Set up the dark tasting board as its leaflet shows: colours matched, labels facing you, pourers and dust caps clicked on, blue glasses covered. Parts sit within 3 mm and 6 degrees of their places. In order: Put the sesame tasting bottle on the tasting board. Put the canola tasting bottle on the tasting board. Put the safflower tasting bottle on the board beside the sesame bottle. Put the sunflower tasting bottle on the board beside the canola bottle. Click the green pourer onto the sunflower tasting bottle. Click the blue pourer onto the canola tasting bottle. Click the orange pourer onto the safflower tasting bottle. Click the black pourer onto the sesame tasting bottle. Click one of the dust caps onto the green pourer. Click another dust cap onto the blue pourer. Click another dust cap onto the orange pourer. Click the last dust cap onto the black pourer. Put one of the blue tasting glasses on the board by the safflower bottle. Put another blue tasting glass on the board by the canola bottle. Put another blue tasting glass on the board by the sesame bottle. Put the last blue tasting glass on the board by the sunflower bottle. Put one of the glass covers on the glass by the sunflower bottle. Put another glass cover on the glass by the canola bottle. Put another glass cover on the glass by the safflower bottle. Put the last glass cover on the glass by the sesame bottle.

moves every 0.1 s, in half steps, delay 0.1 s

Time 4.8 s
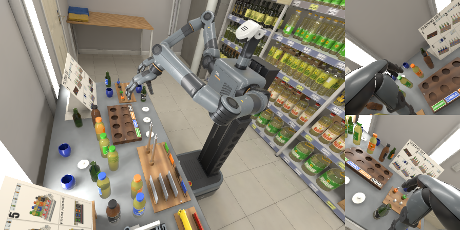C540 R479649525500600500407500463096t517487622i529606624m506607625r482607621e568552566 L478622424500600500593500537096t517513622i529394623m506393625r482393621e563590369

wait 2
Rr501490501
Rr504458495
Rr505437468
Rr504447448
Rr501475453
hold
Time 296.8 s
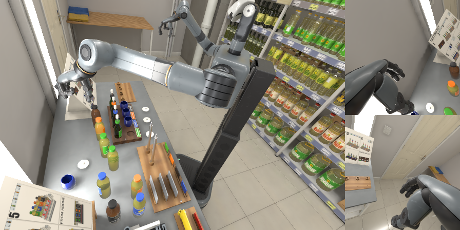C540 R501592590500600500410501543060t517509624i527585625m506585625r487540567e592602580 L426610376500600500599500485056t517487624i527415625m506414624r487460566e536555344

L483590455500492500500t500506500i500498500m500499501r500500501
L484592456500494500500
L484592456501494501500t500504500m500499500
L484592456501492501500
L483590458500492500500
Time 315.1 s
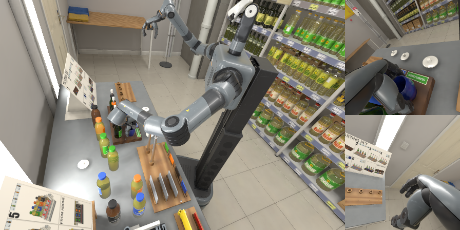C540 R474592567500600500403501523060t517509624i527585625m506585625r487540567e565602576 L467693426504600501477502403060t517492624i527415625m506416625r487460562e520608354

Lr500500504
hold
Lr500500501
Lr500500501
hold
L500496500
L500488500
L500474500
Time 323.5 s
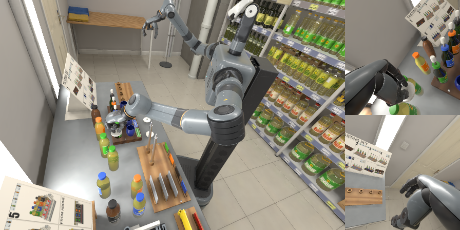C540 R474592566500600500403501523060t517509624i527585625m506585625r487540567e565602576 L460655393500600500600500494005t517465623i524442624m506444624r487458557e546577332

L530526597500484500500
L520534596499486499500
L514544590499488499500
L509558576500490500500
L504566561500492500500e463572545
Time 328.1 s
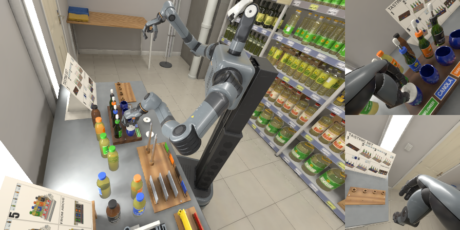C540 R476598558500600500401500515036t517520624i526573625m506572625r487540567e567606575 L467676425500600500599500511017t517470623i525436625m506436624r487460566e529608346

R517554415500474500500t500504500i499494500m500495500 L491414480500502500500e501444476
R515556414500474500500t500503500m500496500 L491406475500504500500e506430472
R514558412499474499500i500498500m500498500 L489402472
R515558414499474499500t500506499i500496499m500497499r500500499 L487404468500504500500
R515558414497474500500t500501500i500498500m500499500r500500501 L484408462497504500500
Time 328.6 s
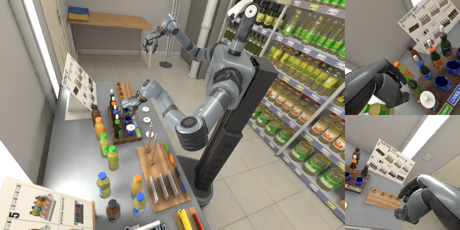C540 R479611537501600500400501493025t517526624i525567625m506567625r487540567e569614573 L465653419499600501600501509017t517470623i525436625m506436624r487460566e531595340

R517560412499474501500t500506499i500496499m500496499r500500499 L481410456497504500500
R517560412500474500500t500499500i500501500m500500501r500500501 L479412451500504500500
R515560414500474500500m500501500 L477414449500506500500
R514560415500474500500 L479416448499506499500
R515560417500474500500 L477416446499504499500
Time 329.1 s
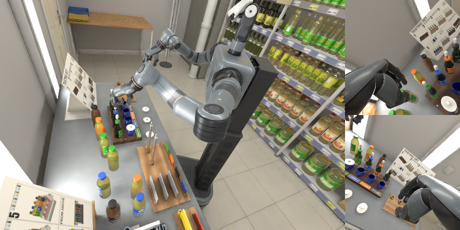C540 R483628514500600501405500469021t517528623i525566624m506566625r487540567e570621569 L459629406499600500600501504017t517470623i525436625m506436624r487460566e539576335

R515560417497474500500 L476416448500504500500
R515562417497474500500 L474416446500506500500
R514562415500474500500 L476416445500506500500
R514562415500474500500 L476418442499506501500
R515564417499476501500 L473422439497506500500
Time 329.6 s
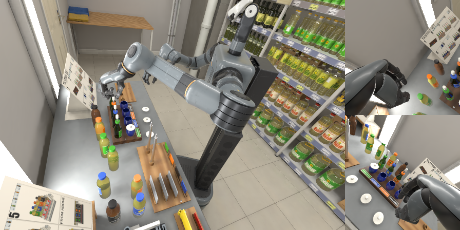C540 R487644491500600501415501447022t517528623i525566624m506566624r487540567e568628563 L453607392499600500600501499017t517470623i525436625m506436624r487460566e548563333

R514564418499476501500 L474432441500504500500
R514564418500474500500 L477446446500504500500
R514564418500474500500 L481468459500504500500
R515564417499476501500 L487488476
R515564419499476501500 L494500489
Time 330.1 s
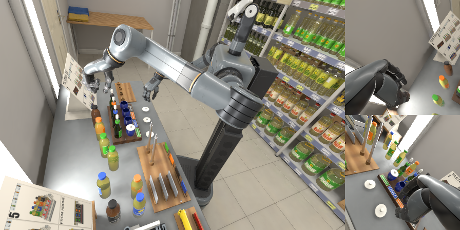C540 R491662468500600501430501428022t517528623i525566624m506566624r487540567e563634554 L447593378500600500600500495017t517470623i525436625m506436624r487460566e551559334

R515566419499476501500
R515566419499476499500
R514564421499476499500 L500500500
R512564422499476501500
R512564425499478501500
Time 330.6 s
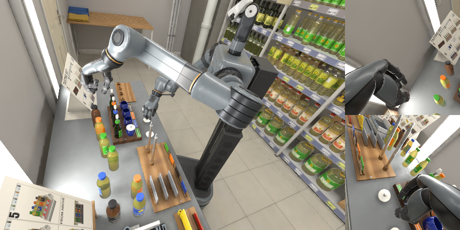C540 R495679446500600501448501414022t517528623i525566624m506566624r487540567e557640542 L447593377499600500600501495017t517470623i525436625m506436624r487460566e551559334

R511552441500482500500
R507538462500488500500
R503522480497494500500
R501508493497498500500
hold
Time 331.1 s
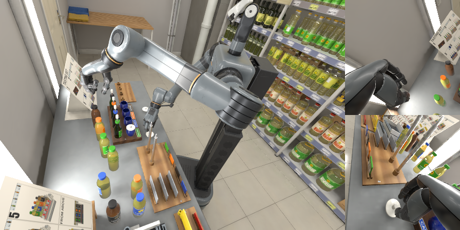C540 R497690434500600500460500409022t517528623i525566624m506566624r487540567e553642532 L447593377499600500600501495017t517470623i525436625m506436624r487460566e551559334

hold
hold
R499504499
R497510497
R497518497
R497524497
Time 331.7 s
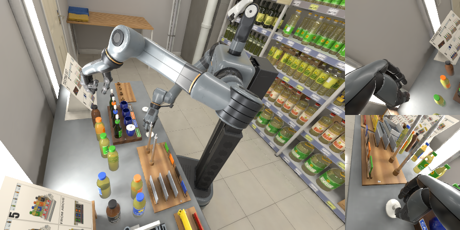C540 R497691433500600500459500409022t517528623i525566624m506566624r487540567e553643532 L447593377499600500600501495017t517470623i525436625m506436624r487460566e551559334

R499526499
R500524500500500503500
R500518500
R500512500500500500500t500502500i500498500m500498500
R500508500t500504500i500496500m500496500
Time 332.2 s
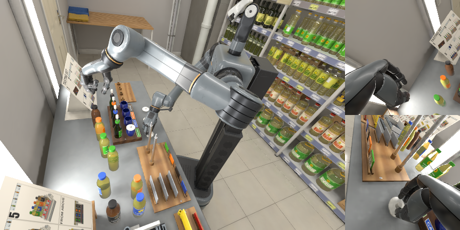C540 R497697433499600500459499409022t517528623i525566624m506566624r487540567e554644531 L447593377499600500600501495017t517470623i525436625m506436624r487460566e551559334

R500504500m500496500
Rt500504500i500496500m500496500
Rt500503500i500496500m500496500
Rt500503500i500496500m500496500
Rt500503500i500496500m500495500
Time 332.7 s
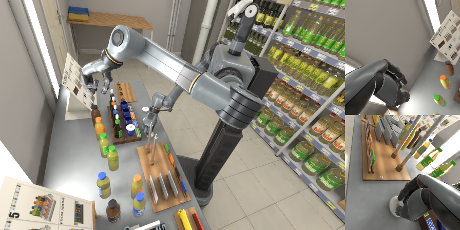C540 R497698433499600500459500409011t517533623i525560624m506560624r487540567e554644530 L447593377499600500600501495017t517470623i525436625m506436624r487460566e551559334

Rt500501500m500495500
Rt500499500i500501500m500495500
Ri500501500m500495500
Rt500502500i500498500m500500499r500500499
Rt500507498i500495499m500499499r500500498
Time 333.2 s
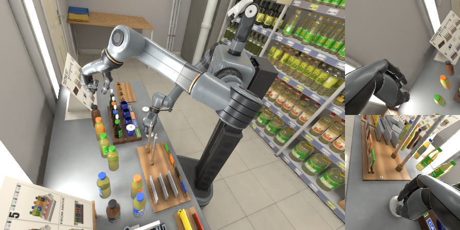C540 R497698433499600500459500409008t517532624i525560625m506554625r487540567e554644530 L447593377499600500600501495017t517470623i525436625m506436624r487460566e551559334

Rr500500497
Rt501507498m500498499r500500497
R499490501t501507498i500495498m500497498r500500497
R492478503r500500497
R477460506500504500500t501508498m500497499r500500497
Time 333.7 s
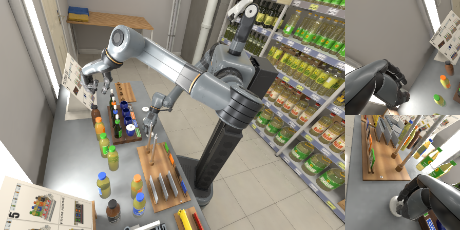C540 R497698433499600500459500409005t517534623i525559625m506554624r487540564e554644531 L447593377499600500600501495017t517470623i525436625m506436624r487460566e551559334

R463446511500506500500i500494498r500500497
R453434516500506500500
R445430519500508500500m500498499r500501497
R439432519500508500500
R435438520500508500500
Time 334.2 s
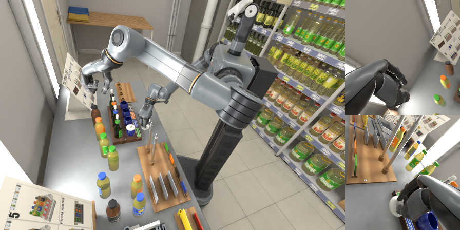C540 R486683436499600500455500411005t517535623i525559625m506553624r487541559e547639532 L447593377499600500600501495017t517470623i525436625m506436624r487460566e551559334

R428450521500510500500t502508498r500501498
R424464523500512500500
R425484524500510500500
R431502524500510500500r500501500
R449510517t501509497r500501500
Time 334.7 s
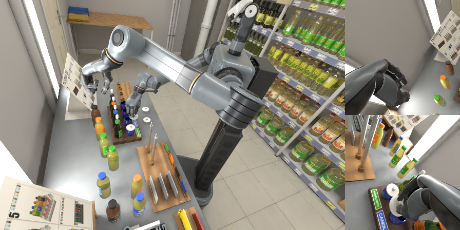C540 R467672442500600500447500415005t517535623i525559625m506553623r487542556e538632530 L447593377499600500600501495017t517470623i525436625m506436624r487460566e551559334

R472512509500504503500t501510497i499493498m500498499
Rt501511497
R499502501i499492497
Rt502510497m500497499
hold
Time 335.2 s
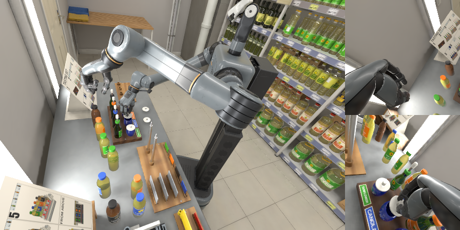C540 R460674445499600500444499417004t517536623i525559625m506553623r486543556e536631528 L447593377499600500600501495017t517470623i525436625m506436624r487460566e551559334

R501500501
R504504501500500497500
R507508504500500494500
R507510504499500496500
R504514504499500496500
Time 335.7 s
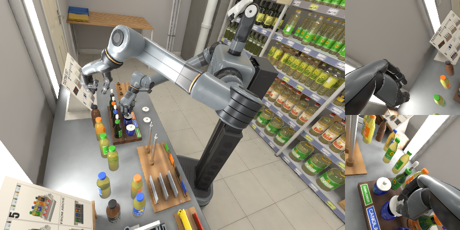C540 R460675445501600500444500417004t517535623i525559625m506553624r486543556e536631528 L447593377499600500600501495017t517470623i525436625m506436624r487460566e551559334

R501514501
R499512499
R499510499
R497510500
R499512501
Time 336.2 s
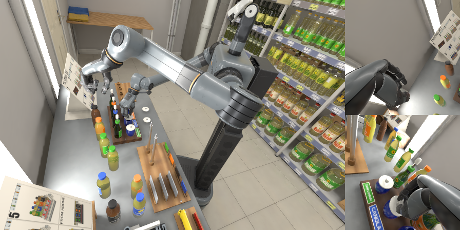C540 R461679445503600499444501417004t517535623i525559625m506553624r486543556e536632528 L447593377499600500600501495017t517470623i525436625m506436624r487460566e551559334

R500512500
R500508500
hold
hold
Rt501508498i499494498m500498499
